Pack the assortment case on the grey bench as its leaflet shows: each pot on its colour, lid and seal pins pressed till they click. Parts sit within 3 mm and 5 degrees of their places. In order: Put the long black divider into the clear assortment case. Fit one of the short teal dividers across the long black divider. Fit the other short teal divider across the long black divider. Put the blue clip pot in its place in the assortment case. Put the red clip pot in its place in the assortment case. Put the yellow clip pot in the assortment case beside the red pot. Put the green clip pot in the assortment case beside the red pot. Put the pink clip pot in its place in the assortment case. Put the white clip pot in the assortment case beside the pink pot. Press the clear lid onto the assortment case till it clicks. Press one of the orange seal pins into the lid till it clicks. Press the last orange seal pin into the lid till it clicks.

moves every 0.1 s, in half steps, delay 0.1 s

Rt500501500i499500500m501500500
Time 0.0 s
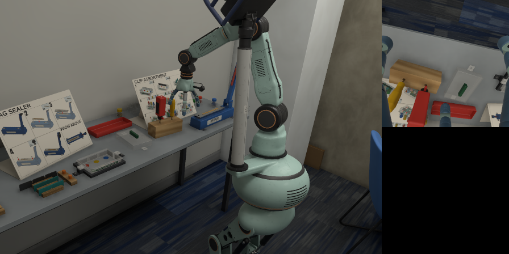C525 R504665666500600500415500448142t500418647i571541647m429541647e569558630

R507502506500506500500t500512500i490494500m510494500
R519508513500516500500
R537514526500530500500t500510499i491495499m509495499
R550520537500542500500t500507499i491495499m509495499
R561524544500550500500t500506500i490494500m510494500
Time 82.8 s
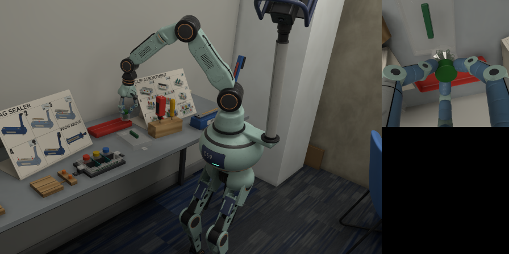C525 R426685675491600504401491496025t500480646i518510646m482510646e500571658

R456516380498530501500
R461516375497532503500
R465516376497534503500
R467516378500534502500
R468516374500534502500
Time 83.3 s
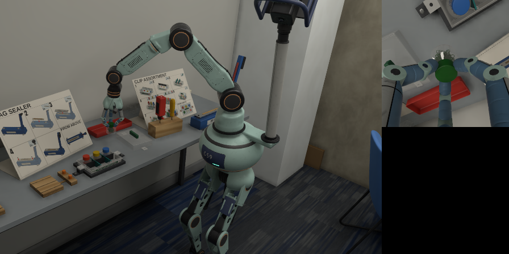C525 R415689642491599506404490526025t500480646i518510646m482510646e493579643

R472518373497536503500
R476518374497536503500
R479518379499536504500
R480518382499536504500i480490489m520490489
R485516403499530504500
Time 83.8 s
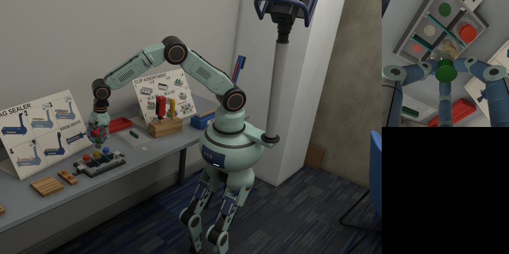C525 R409694608491599509418487556025t500481646i518510646m482510646e487591627

R489516427499522504500
R495520462498512501500
R499522487498504501500
R499514498
hold
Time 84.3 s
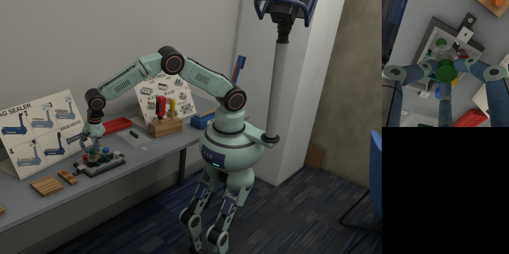C525 R407698598490599509425487565025t500481646i518511646m482510646e485597622

hold
hold
R501514504496502499500
R500530506495502497500
R499540504
R500540502
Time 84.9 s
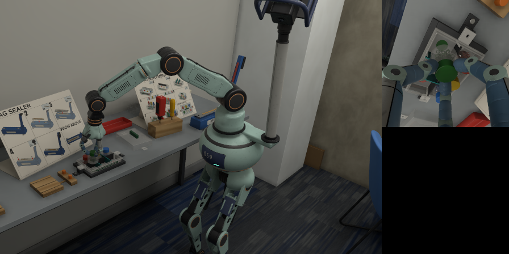C525 R407703598492599507426489566025t500481646i518511646m482510646e483600622

R500538500
R500532500
R500526500
R502520500
R500510500
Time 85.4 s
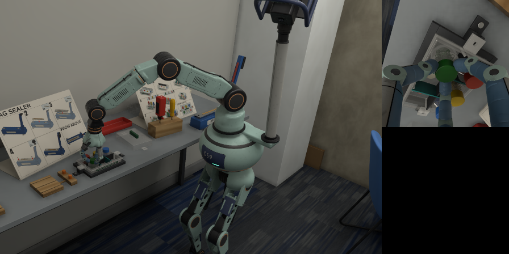C525 R407712599492599507426489566025t500481646i518511646m482510646e481604621

hold
R500502500
hold
Rt500511495i485491492m515492492
Rt500504499i494497498m505497498
Rt500499500i501500500m499500500
Rt500497500i503502500m498501500
R500496500t500495500i504502500m496502500
R500478500t500488500i509505500m491505500
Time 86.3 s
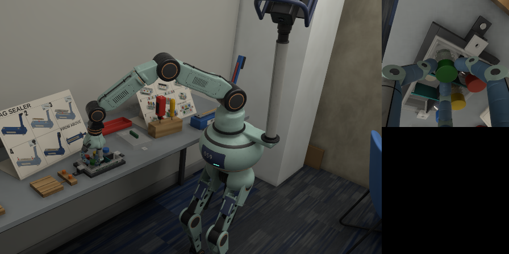C525 R407712599492599507425489566030t500478646i521512646m480511647e481604621

R500460502t500491500i507504500
R501456511m495503500
R504458526i501501500
R507456553500502500500
R511450581500504500500
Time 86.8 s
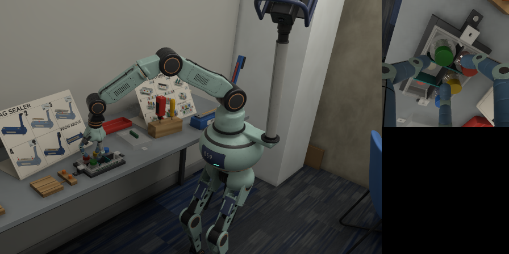C525 R408702603491599507426489566048t500468646i528516647m472516647e485595626

R514448600500504500500
R515446611500504500500
R515448613500504498500
R516448615500504498500
R516450615500504500500
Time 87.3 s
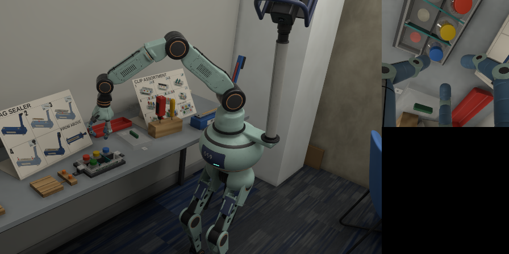C525 R412688631491599506428489569048t500468646i528516647m472516647e492580640

R517450614502504500500
R516450615502504499500
R515452613502504499500
R514452615
R516452615500504500500
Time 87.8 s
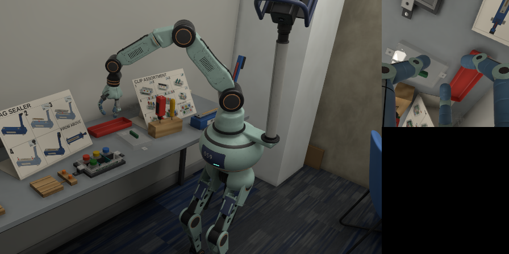C525 R416674663491599507430489571048t500468646i528516647m472516647e499572653

R516454615500504500500
R516456615502504499500
R517456620
R516460617502502500500
R517462620500504500500
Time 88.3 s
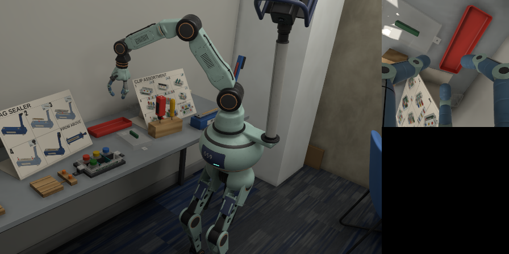C525 R421662695491599507432489573048t500468646i528516647m472516647e503569666

R518464618
R517466622502502500500
R519470622
R521476623502502500500
R521484621
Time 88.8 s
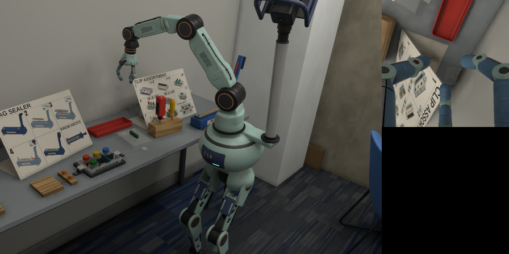C525 R426652728491599507434489574048t500468646i528516647m472516647e503572680

R525492622
R527498622
R531506623
R533516622
R536528618
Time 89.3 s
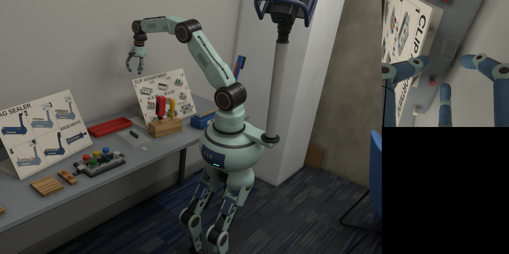C525 R433652761491599507434489575048t500468646i528516647m472516647e502583700

R536540612502498500500
R540552605502496500500
R544564598502496500500
R546576588502496499500
R546586580504494499500
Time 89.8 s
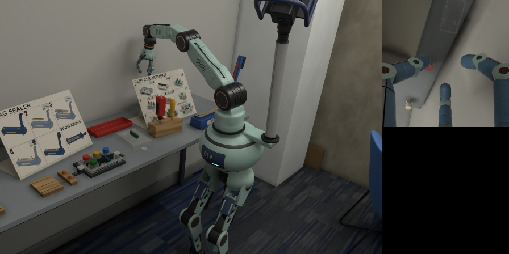C525 R444665791491599507432489573048t500468646i528516647m472516647e503600720

R545592569504494501500
R547598559502494500500
R546600555502492500500
R547600553502492500500
R540588545502494499500
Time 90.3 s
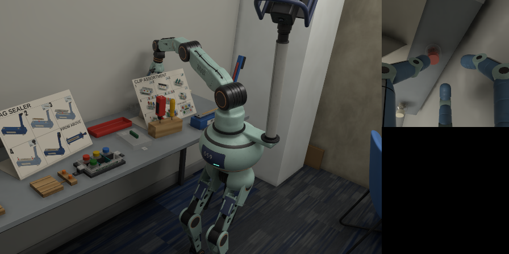C525 R457691808491599507428488568048t500468646i528516647m472516647e508617732

R530570536502496499500
R517550521
R510532511
R503514503
hold
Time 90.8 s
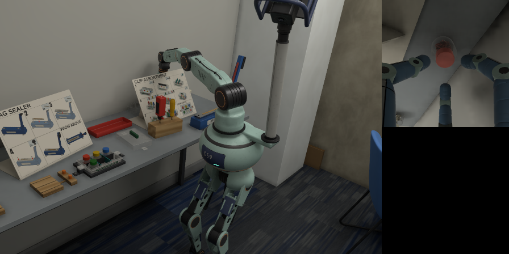C525 R463706815491599508426488566048t500468646i528516647m472516647e509626736

R500500500
hold
R498502500500498500500t500504500i496497500m504498500
R495512497
R493524494500498502500t500504500i496497500m504498500
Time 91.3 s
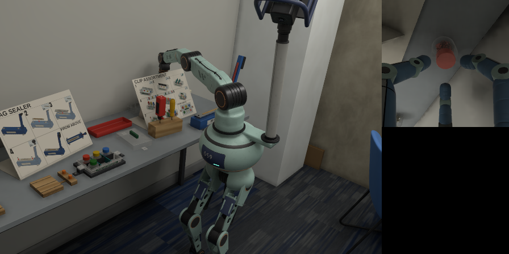C525 R462708815491599508425488565042t500471646i525514647m475515647e509627736

R495530495t500504500i496498500m504497500
R499528498t500504500i496498500m504497500
R500518500t500504500i496498500m504497500
R500506500t500504500i496498500m505498500
Rt500504500i496498500m505498500
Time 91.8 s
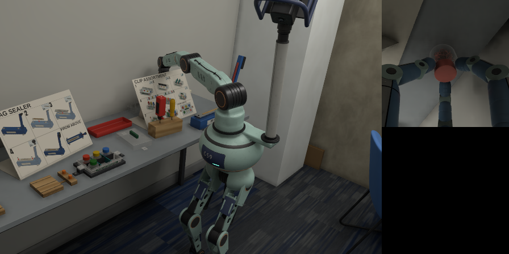C525 R462713814490599508425488565030t500477646i520511647m480511647e509629736

Rt500504500i496497500m505498500
Rt500503499i495497498m505497498
Rt500509496i487493493m513492493
Rt500515493i480489488m519488488
Rt500515492i480489488m520489488
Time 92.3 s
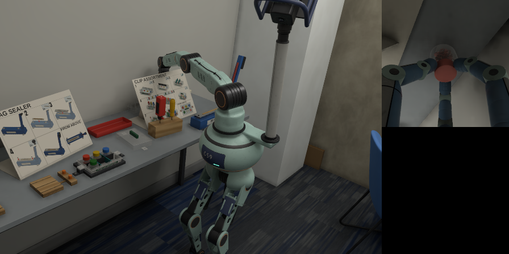C525 R462713814490599508425487565025t500479646i518510646m482509646e509629736

hold
hold
R499486498i481489489
R495472495
R482460481500502500500
